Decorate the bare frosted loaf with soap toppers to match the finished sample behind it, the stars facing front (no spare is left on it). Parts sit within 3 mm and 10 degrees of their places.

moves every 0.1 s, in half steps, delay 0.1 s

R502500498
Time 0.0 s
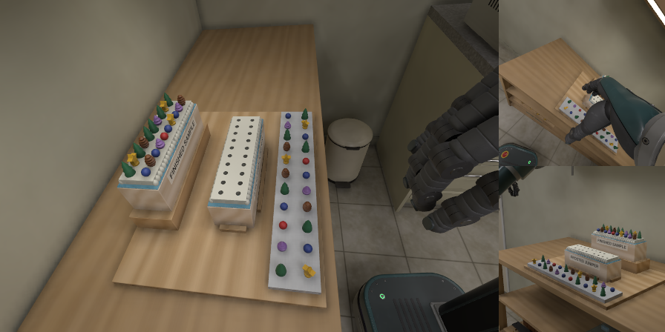C549 R538542268501600500400501499096t515488623i521606624m504606625r487607622l472604602e558500351

Rm500498500
Ri498500500m500481499r500489501l500498501
Ri496500500m500456485r500458494l502476507
Ri495500500m502445462r502437467l506446496
Rm502459456r503449447l507439468
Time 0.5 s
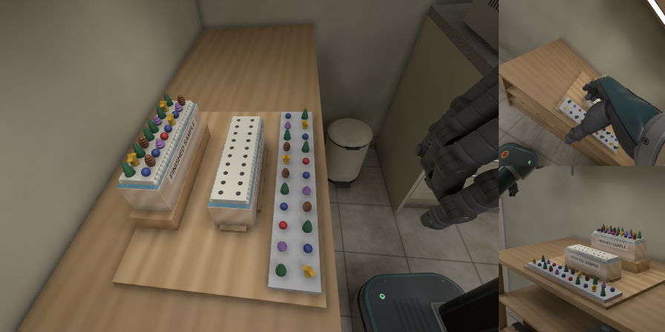C549 R538542268501600500400501499080t515488623i517606624m504561609r488562613l474577609e558500351

Ri498500500m502482469r502477457l505461455
Rl501489465
Rm500499494r500500496l500500486
Ri500499500m500500495r500501495l500501493
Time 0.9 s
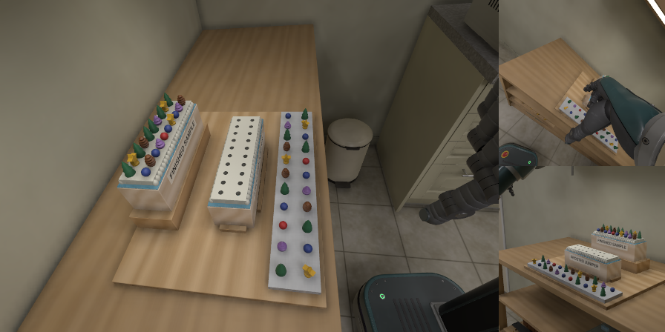C549 R538542268501600500400501499072t515488623i516605624m506543578r490539571l478538563e558500351

R497506504500502500500t500506501i500494501
R492516515500508500500t500511501i500489501
R482530530500510500500t500512501i500485501
R472542544500510500500t500513500i500486500
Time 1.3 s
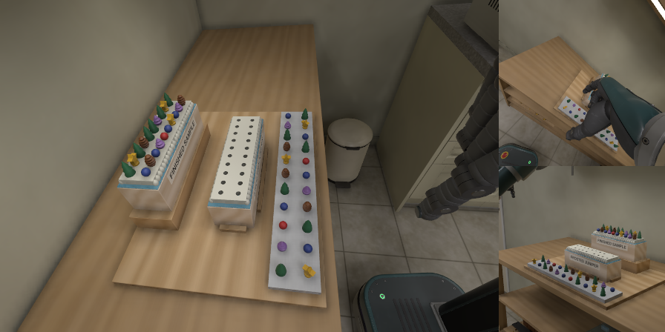C549 R536545272501600500400501504056t515498624i516593625m506543574r490540566l478539559e557502354

R464552556502510500500t500511500i500494500
R461558561502512502500t500506500i500496500
R459560563500512502500t500503500i500496500
R459562563500510500500t500506500i500492500m500500499r500500498l501501499
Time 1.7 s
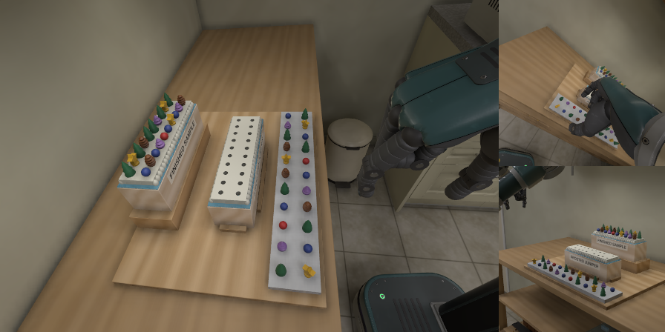C549 R527557285501600500401501512042t515507624i516585625m506543574r490540566l478539559e557511365

R459562565500510500500t500503500i500497500m501500500r500500499l501500500
R459562565502510502500t499500500i500502500m500500501r500500501e513544552
R459560565502512502500t500498500m500500501r500500501l500500501e515542549
R459560563500512500500i499503500e516544547
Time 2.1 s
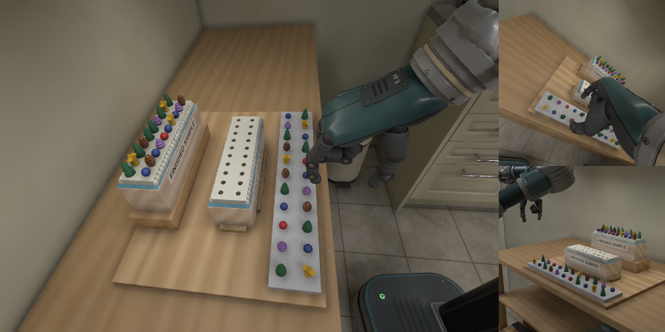C549 R518571299501600500402501519039t515510624i516583625m506543574r490540566l479539559e559521376

R459558561500510500500
R464554557502510502500
R471544546502512502500
R479532533500512502500
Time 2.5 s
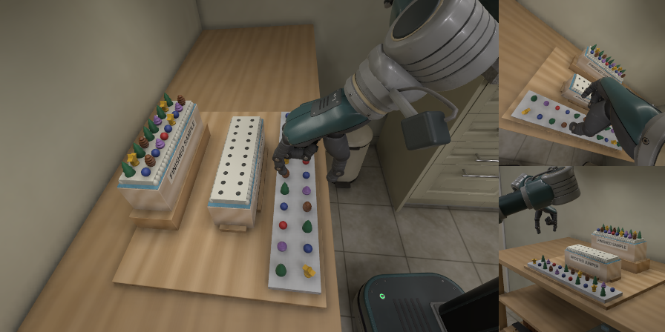C549 R510582312500600500404500527040t515509624i515584625m506543574r490540566l479539560e561529383

R487518518
R497508506502504500500
hold
hold
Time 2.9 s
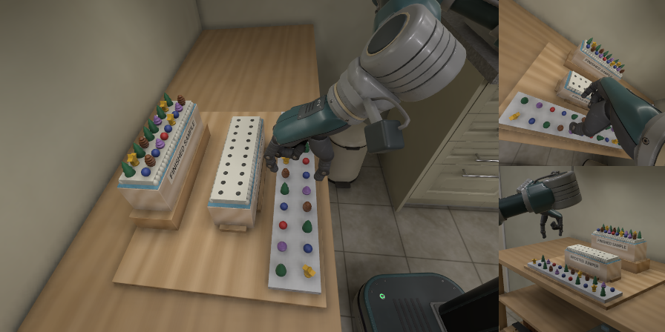C549 R508585314500600500405500531040t515509624i515584625m506543574r490540566l479539560e561530384

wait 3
R503498496
hold
hold
R503498496t500501500i501499500
R506506489t500506500i501494500
R509516477t500512500i500488500
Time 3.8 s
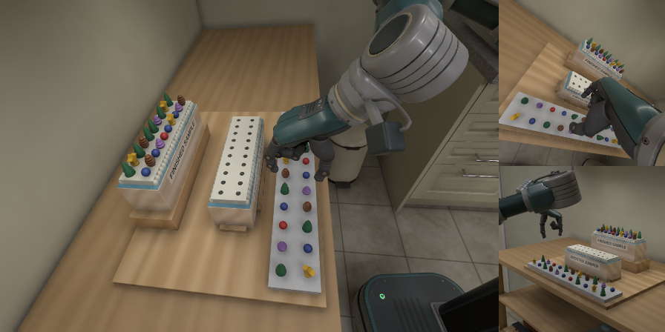C549 R508585314500600500405500531039t515510624i515584625m506543574r490540566l479539560e561530383

R511538465500502500500t500511500i500488500
R515556454t500510500i500489500
R516578446500502500500t500508500i500495500
R518588442t500502500i500496500
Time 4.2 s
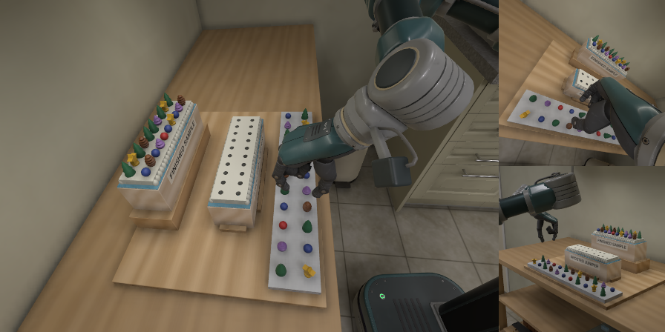C549 R510594306500600500405500532019t515522624i515570625m506543574r490540566l479539560e553534376

R515584448500502500500t500503500e454532451
R514568460t500503499i500495499m500500499r500500499l500500499e465528459
R510548475498502502500t500501500i500499500m500501500r500500499l501500500e479524475
R506532487t500502499i500497499m500500499
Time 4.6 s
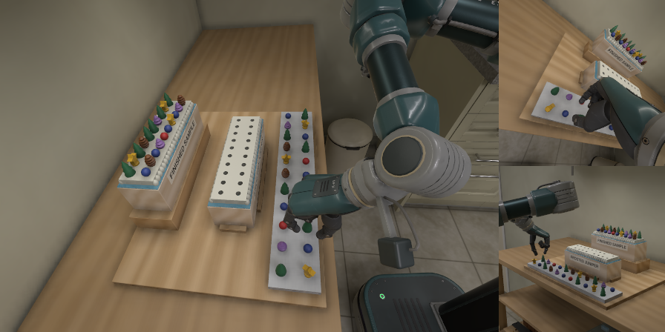C549 R513611297500600501406500533013t515527624i516566625m506543574r490540566l478539559e545540367

R503514494t500506499i500494499m500500498r500500498l500500499
Rt500499500i500501500m500500501r500500501l500500501
Rt500498501m500500501r500500501
Rl500500501
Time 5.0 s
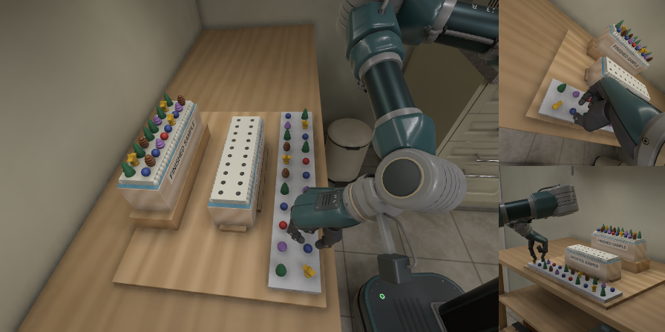C549 R513614296500600500406500534010t515529624i516564625m506543573r490540566l479539559e544541367

R502502498
R500512500
R500524502
R500530502
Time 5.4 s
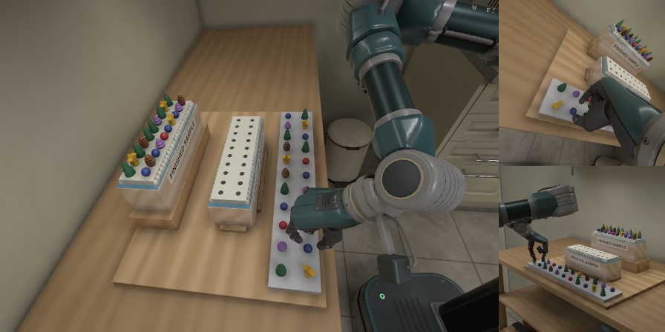C549 R513615296500600500406500534014t515526625i516567625m506544574r490540566l478539560e544543367

R502530500t500504500i499499501
R500522498t500507500i500497501
R502512498i500496500
Rt500505500i501493500
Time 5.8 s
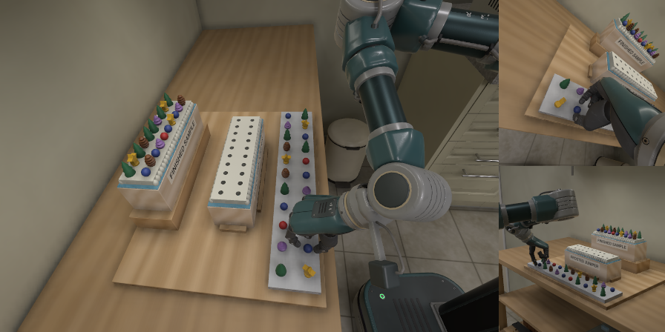C549 R513621296500600500406500534009t515531625i515565626m506543574r490540566l478539560e544545366

R502500498t500500499i500493500
Rt500499500i500494500
Rt500504499i500496499
Rt501511497i501494497m500500498r500500498l501500498
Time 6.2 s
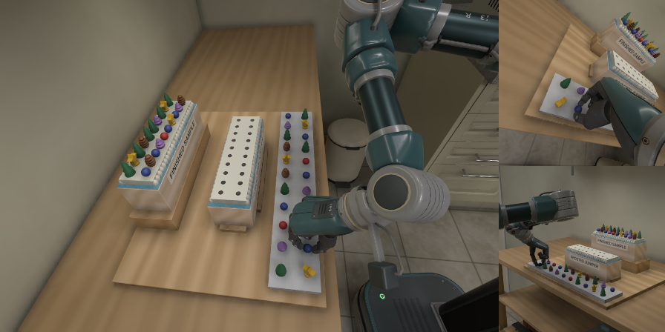C549 R513621297500600500406500534006t515530625i515560626m506543574r490540566l478539560e544546366

R502498498t501515496i502491496m500500497r500500497l501500497
R502486498i502490496m500500497
R500470498i502489496m500500497r500500497l501500497
R496450501502502500500t500511497m500500497r500500497
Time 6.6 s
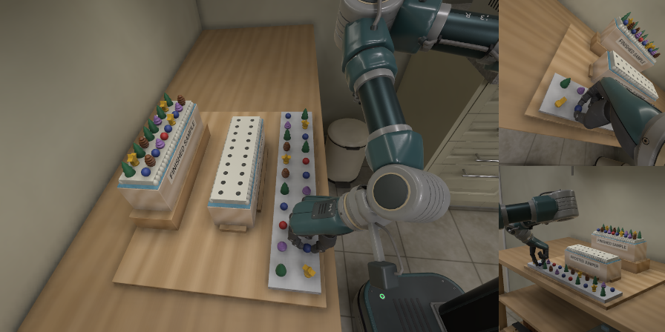C549 R513619297500600500406500533003t516534624i516560625m506544571r490540563l479539557e544544367

R486436510502504500500m500500497l501500498
R464426523500504500500m500500497r500500497l500500498
R444426537500504500500t500495502i499506502m500500506r500500505l500500504
R431434547500504500500t500498502i499503503
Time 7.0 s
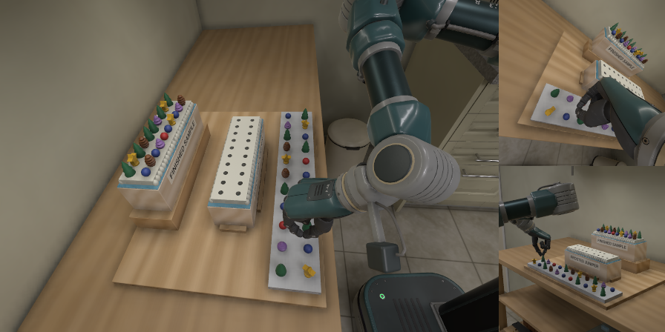C549 R507606300500600500407500536000t515541622i517553623m506544568r490540560l479539554e548537371

R426444550500504500500t500500502
R422454554t500503501i500497501
R420464553500504500500t500505500i501494500
R440482540t500504499i501495499m500500499
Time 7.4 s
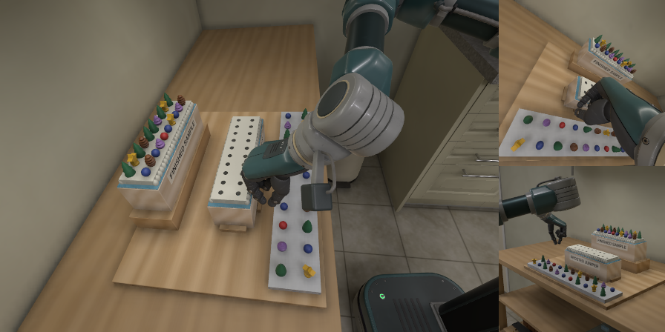C549 R491595312500600500407500538000t515540625i516555626m506544575r490540566l479539559e552535376

R473494516t500508497i501490497m500500497r500501498l500500499
Rt500505498i500494498r500500497l500500497
Ri501495498m500500497r500500497
R505498497500500500500t501504499m500500498
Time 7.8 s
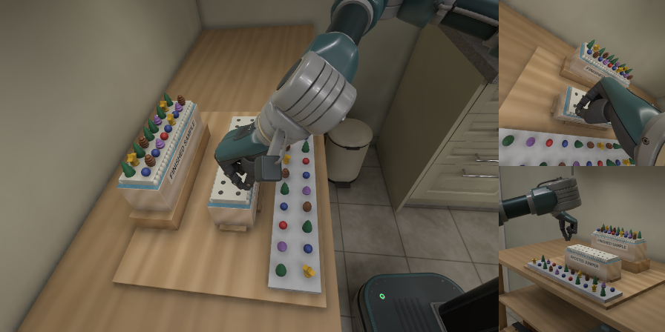C549 R485594315500600500408501539000t515542624i516553626m506544572r490540564l479539557e552535376

R511498491t500498500i500502500m500500499r499500500l500500501
R525502483500498500500t500488500i499512500m500500502r500500502
R540512471t500483500i498516500m500500504l500500502
R554522463502496500500r500500502l500500502
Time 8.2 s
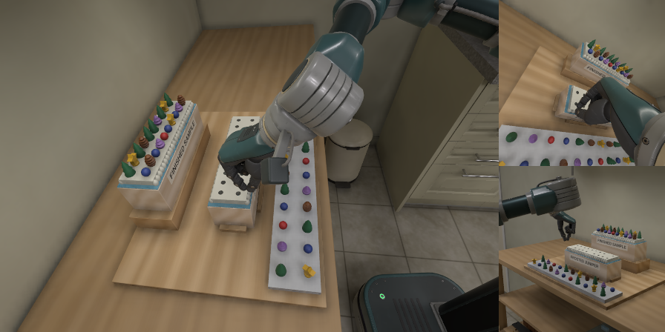C549 R488594313501600500408501538001t515536624i516559626m506544572r490540564l479539558e552535376

R565534457
R569542451500498500500r500500501
R572546449500496500500
R567546453500496500500
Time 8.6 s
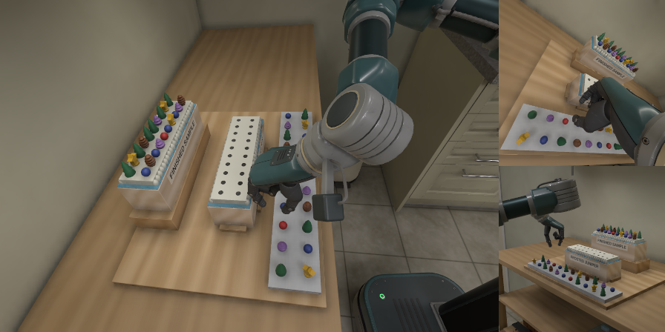C549 R501601304500600500407500536017t515524624i515569626m507544574r490540566l478539559e549537372

R556544459500496500500
R545538470
R527528482500498500500
R516520490
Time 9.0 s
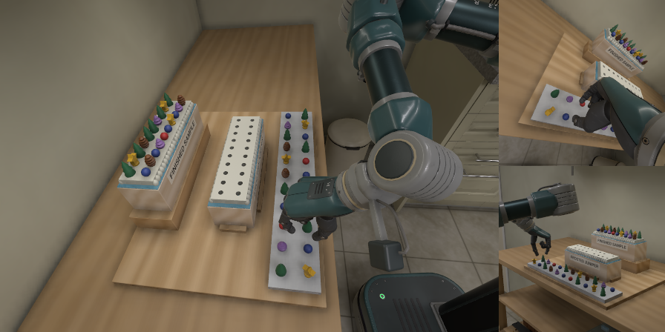C549 R512610297500600500406500534017t515524624i515569626m507544574r490540566l478539559e545541368

R507510495
hold
hold
R500514498
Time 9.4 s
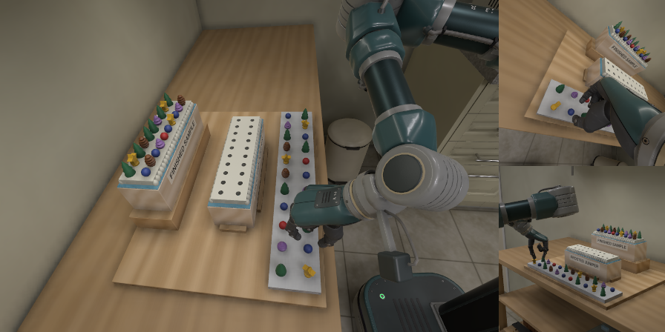C549 R513612296500600500406500534017t515524624i515569626m507544574r490540566l478539559e545542367

R500530498
R500538498
R500534498t500504500i500496500
R502524498t500506500i500494500
